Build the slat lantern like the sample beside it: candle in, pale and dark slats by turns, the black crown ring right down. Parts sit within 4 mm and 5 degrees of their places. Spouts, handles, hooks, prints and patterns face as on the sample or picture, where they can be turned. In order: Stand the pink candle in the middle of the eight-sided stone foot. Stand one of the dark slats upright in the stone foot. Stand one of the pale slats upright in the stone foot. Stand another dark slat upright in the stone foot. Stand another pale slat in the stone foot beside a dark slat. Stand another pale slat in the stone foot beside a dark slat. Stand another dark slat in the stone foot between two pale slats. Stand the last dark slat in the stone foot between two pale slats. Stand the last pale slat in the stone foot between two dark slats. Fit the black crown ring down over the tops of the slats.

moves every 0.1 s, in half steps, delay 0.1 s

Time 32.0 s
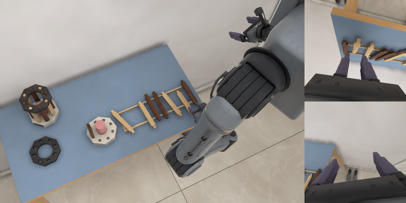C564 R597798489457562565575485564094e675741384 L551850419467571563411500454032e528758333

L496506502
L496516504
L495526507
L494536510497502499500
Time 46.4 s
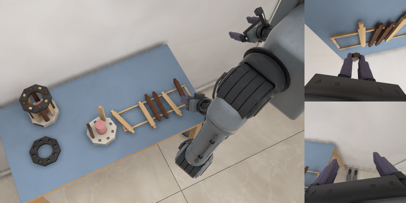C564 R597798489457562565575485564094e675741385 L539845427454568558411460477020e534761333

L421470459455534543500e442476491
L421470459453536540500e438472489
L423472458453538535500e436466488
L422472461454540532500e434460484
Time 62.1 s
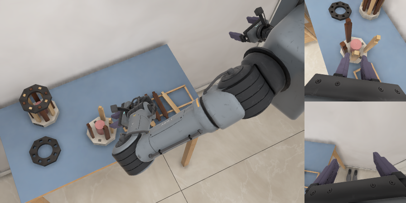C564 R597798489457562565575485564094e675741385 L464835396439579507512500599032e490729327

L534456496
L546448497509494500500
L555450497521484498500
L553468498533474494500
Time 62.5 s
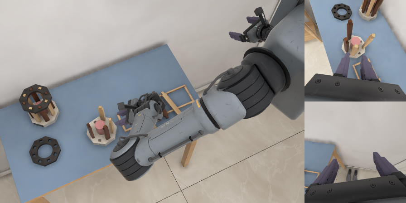C564 R597798489457562565575485564094e675741385 L473826395439579509509495600032e489726323

L540494504544466493500
L530510507552462492500
L529516508554460491500e505514511
L530516505553460489500
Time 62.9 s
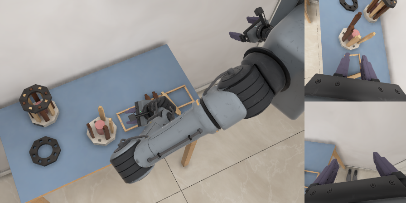C564 R597798489457562565575485564094e675741385 L481825396440577520482462591032e489725321

L529516508552462487500
L530518505552464483500
L530520505552464478500
L528520506551464476500
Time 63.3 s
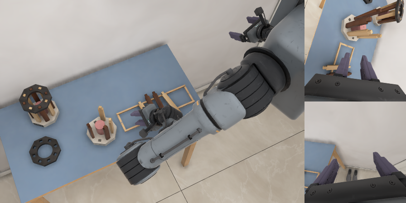C564 R597798489457562565575485564094e675741385 L488828397441574533453436560032e493730321

L529520508550466475500
L530520505549466473500
L531522504547468469500e520516490
L532524506545468466500e517514494
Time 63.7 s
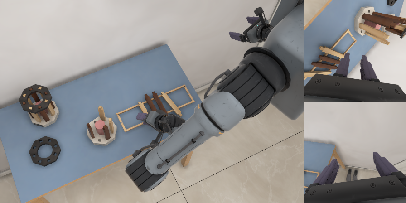C564 R597798489457562565575485564094e675741385 L494833398445571545428433518032e499735317

L530524507545468464500
L531524504544470462500
L531524504543470460500
L530524505541470457500
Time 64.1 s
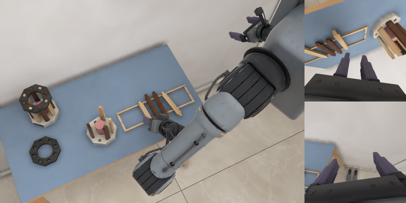C564 R597798489457562565575485564094e675741385 L501838400453567557413456479032e503738315

L530526505540472455500
L523532506535476462500e520518503
L514542511526482471500
L505542515515490481500
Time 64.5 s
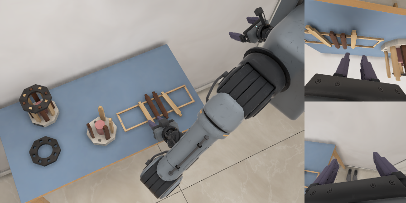C564 R597798489457563565575485564094e675741384 L507845401460563567411493454032e509742314

L501532511
L498520505
L498508501500500500500
hold
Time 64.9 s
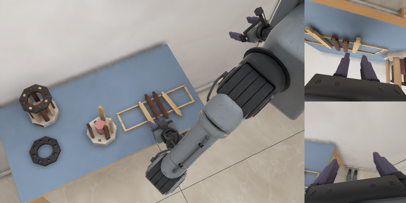C564 R597798489457562565575485564094e675741384 L507851403462562568413500451032e512747318

hold
L498506501
L496514504
L496526509
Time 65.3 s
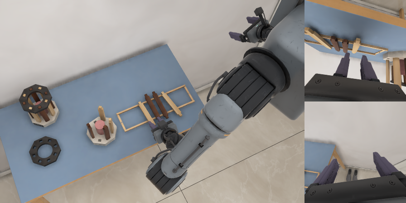C564 R597798489457562565575485564094e675741384 L507852403462562568413500451032e513747318

L495536512
L495540512
L495538512500498500500
L496528509
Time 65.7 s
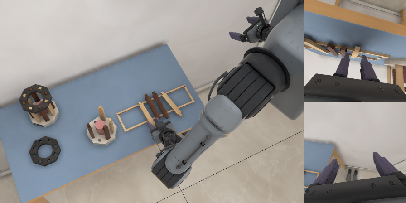C564 R597798489457562565575485564094e675741384 L506860406462562568413500451032e517751323

L498518505
hold
L498502501
hold
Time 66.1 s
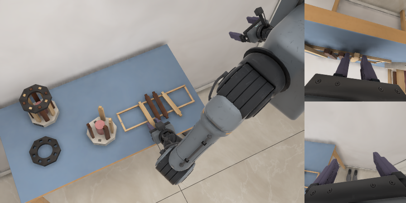C564 R597798489457562565575485564094e675741384 L505864407461562568413500451032e520754327

L500500500
L500500500500500500468
hold
hold
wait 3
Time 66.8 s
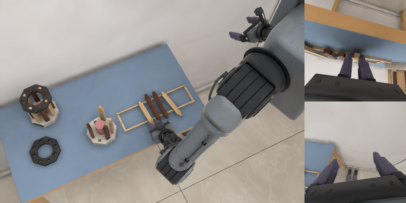C564 R597798489457562565575485564094e675741384 L505864407461562568413500450020e520754327

L500498500
L500490500
L500476500
L497454499498502501500e464474478
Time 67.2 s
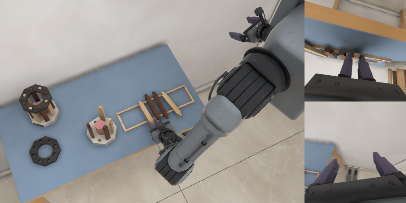C564 R597798489457562565575485564094e675741384 L505862407461562568413500451020e519753326

L490434498496504504500e452460471
L477418498489508514500e444450465
L465406498482514522500
L453398497476518528500
